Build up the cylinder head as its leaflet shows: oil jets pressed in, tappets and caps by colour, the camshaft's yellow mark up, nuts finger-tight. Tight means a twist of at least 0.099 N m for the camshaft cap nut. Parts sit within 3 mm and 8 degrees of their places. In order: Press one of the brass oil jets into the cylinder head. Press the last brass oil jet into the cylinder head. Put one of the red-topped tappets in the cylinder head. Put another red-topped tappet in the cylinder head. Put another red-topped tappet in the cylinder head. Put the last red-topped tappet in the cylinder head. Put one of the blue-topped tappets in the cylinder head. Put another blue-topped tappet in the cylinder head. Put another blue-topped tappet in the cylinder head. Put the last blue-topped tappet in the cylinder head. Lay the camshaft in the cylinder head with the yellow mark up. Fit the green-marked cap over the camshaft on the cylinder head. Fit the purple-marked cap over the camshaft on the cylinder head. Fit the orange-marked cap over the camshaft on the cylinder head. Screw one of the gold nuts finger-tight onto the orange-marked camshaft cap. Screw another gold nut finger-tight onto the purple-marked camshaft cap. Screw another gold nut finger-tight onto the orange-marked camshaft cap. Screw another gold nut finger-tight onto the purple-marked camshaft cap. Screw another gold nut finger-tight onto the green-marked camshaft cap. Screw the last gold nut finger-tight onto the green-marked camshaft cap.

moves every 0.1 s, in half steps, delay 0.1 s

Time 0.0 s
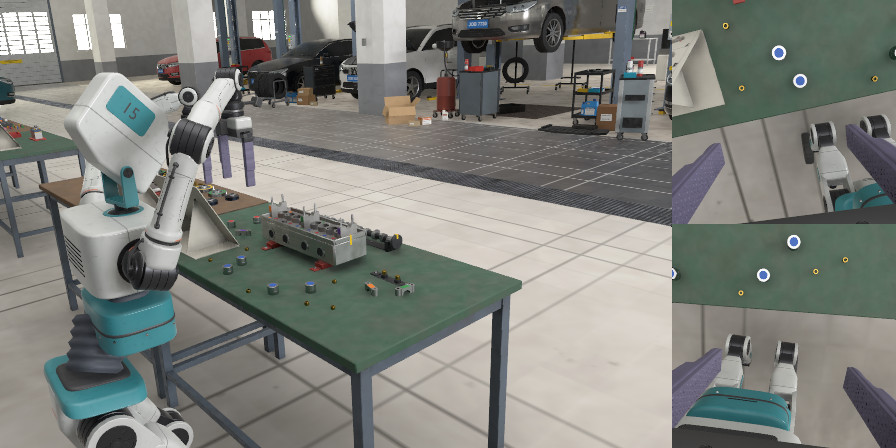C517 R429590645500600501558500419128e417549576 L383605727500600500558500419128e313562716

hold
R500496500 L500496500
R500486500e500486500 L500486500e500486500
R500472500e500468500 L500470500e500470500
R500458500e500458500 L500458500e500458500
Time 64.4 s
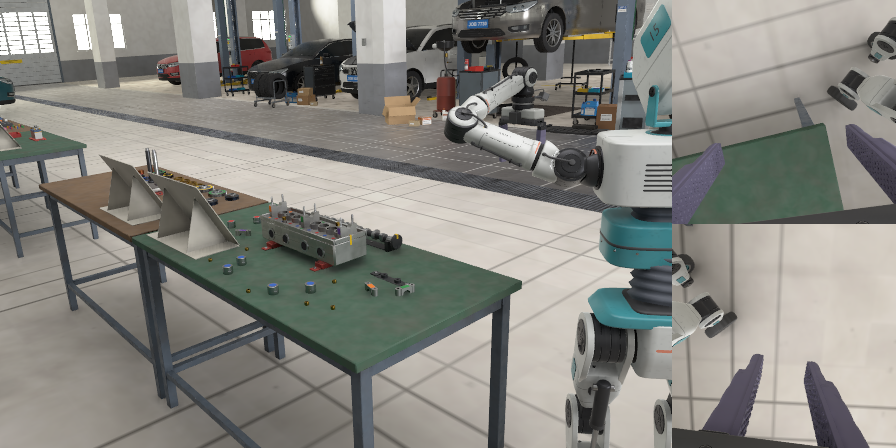C517 R805622696500600500580501559044e846580639 L638603717500600500559500419128e584563673

B573504557
B572504557
B571503555
B569503554
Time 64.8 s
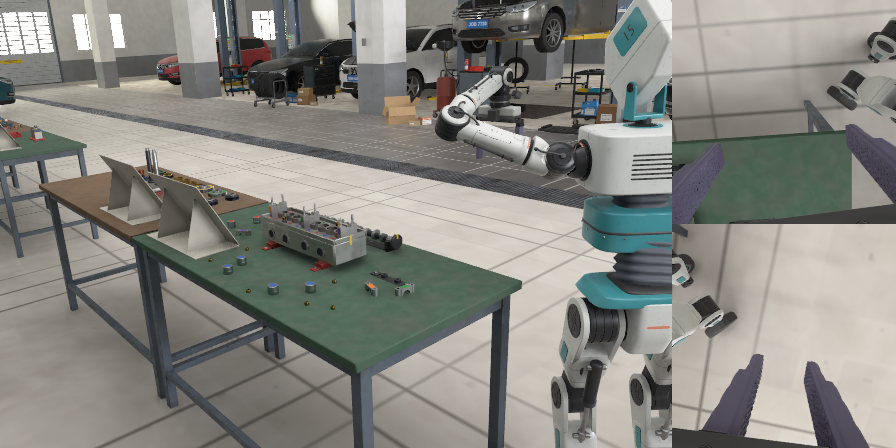C517 R791622749500600500567500574044e843580695 L623603738500600500574500432128e579563683

B567503553
B565503551
B563503549
B561503547
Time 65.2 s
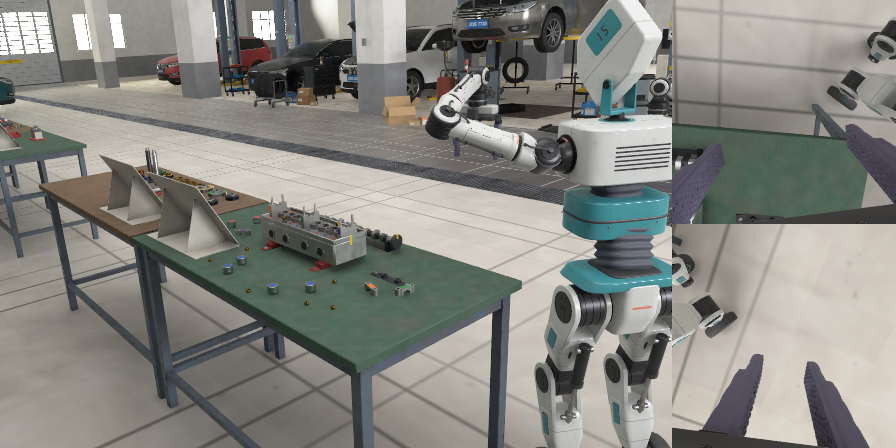C517 R775622784500600499557500582044e833580744 L611603750500600500582500443128e574563690

B557502544
B553502542
B550502539
B547502536
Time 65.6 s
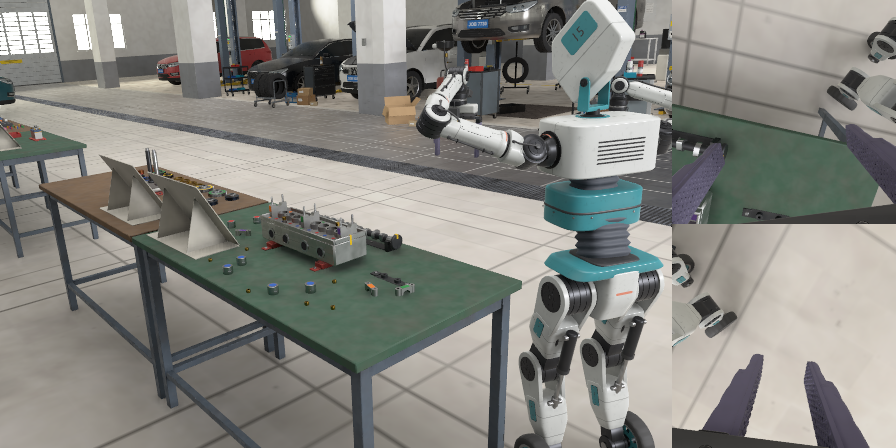C517 R755622815500600500546500589044e818580783 L597603760500600500589500454128e568563696

B543501533
B538501530
B533501526
B529500523
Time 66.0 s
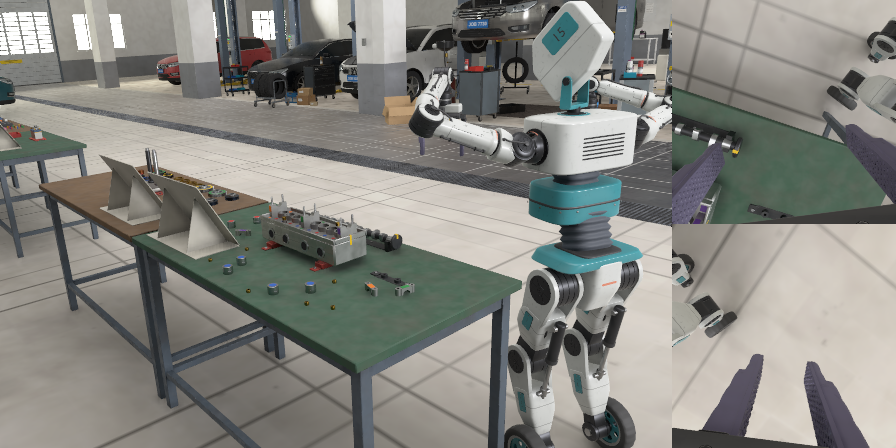C517 R739622836500600499537500593044e804580809 L587603766500600500593500463128e564563700

L500500500 B525500519
R502500500 B520500515
R502500498 B515500511
B510500508
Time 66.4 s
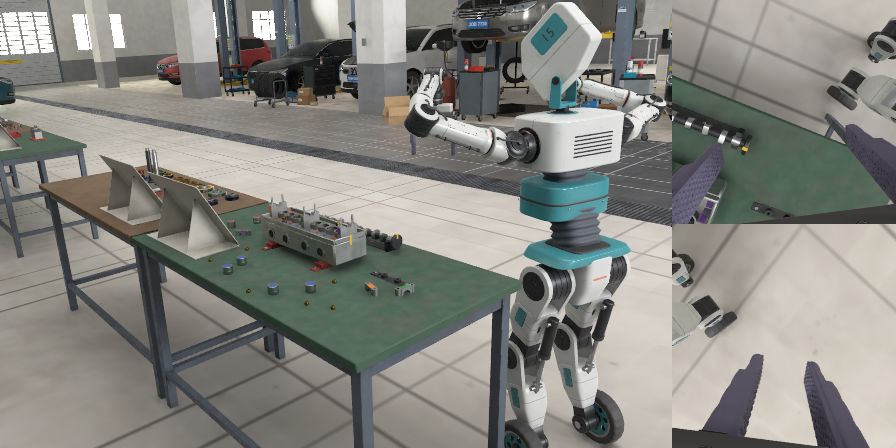C517 R730622846500600500533500595044e797580823 L581603770500600500594500467128e561562702

L502498500 B505500504
hold
hold
hold
